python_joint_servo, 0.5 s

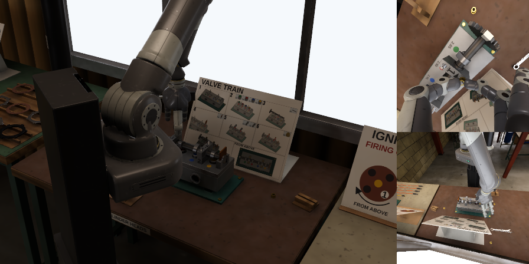R joints -26 47 32 109 -51 48 3, 363 377 156, -4 -10 -99, 39 92 -11, 6, tips 0 -17 158, 30 118 163, 0 12 160, -30 112 167. Torso joints 932. Base. Camera -316 -1042 1078, 41 76 -51, 88 -47 0
arm.servo_j([-0.457, 0.828, 0.554, 1.906, -0.898, 0.839, 0.052])
arm.gripper.move(0.006)
arm.move_thumb(0.000, -0.017, 0.158)
arm.move_index(0.030, 0.118, 0.163)
arm.move_middle(0.000, 0.012, 0.160)
arm.move_ring(-0.030, 0.112, 0.167)
torso.move(0.932)
base.move(0.000, 0.000, 0.000)

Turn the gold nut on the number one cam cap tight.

arm.servo_j([-0.460, 0.829, 0.548, 1.903, -0.884, 0.834, 0.089])
arm.gripper.move(0.000)
arm.move_thumb(0.000, -0.005, 0.151)
arm.move_index(0.030, 0.113, 0.167)
arm.move_middle(0.000, -0.005, 0.149)
arm.move_ring(-0.030, 0.115, 0.165)
